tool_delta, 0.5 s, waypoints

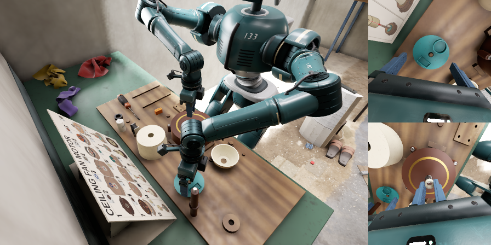R 20 526 583, 0 100 1, 35 -1 94, 21. L 15 596 342, -1 100 -1, 34 1 94, 110. Base. Camera 1485, -1 71 71, 100 1 0

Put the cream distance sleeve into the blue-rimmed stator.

R484496513500499500496 L500500500 B500500500
